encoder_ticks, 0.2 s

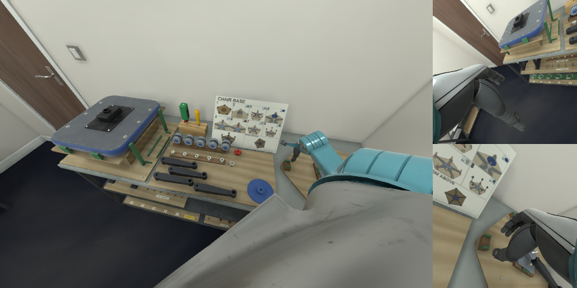R joints -28 29 37 112 11 -75 52, 237 -601 158, -1 -1 -100, 37 -93 1, 43, tips 15 18 124, 21 76 125, 5 76 126. L joints -8 54 30 130 58 -89 17, 366 422 349, 0 0 -100, -100 0 0, 96, tips 15 12 123, 21 -106 124, 4 -106 125. Torso joints 444. Base. Head -34 48. Camera 95 -44 719, 55 -37 -74, -56 -83 0
1731,2383,2472,3323,2176,1194,2641,43,15,18,124,21,76,125,5,76,126,1957,2665,2392,3521,2704,1041,2239,96,15,12,123,21,-106,124,4,-106,125,444,0,0,2048,1660,2594

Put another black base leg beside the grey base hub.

1802,2373,2370,3357,2115,1138,2671,43,15,18,124,21,76,125,5,76,126,1957,2665,2392,3521,2704,1041,2239,96,15,12,123,21,-106,124,4,-106,125,444,0,0,2048,1661,2594
